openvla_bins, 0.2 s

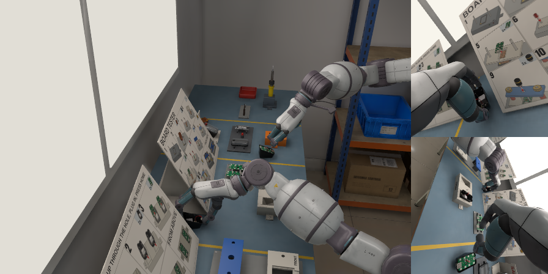R 263 18 1488, -33 65 68, -64 38 -67, 6, tips 24 39 133, 27 78 135, 9 54 93. L -37 245 1239, -41 82 40, 90 30 31, 65, tips 22 -15 153, 30 -100 155, 6 -100 155. Base. Camera 1660, 0 -87 -49

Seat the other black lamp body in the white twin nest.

128 128 128 128 128 128 13 128 128 128 128 128 128 128 128 128 128 128 128 128 128 128 105 128 125 128 128 128 128 128 126 127 128 128 128
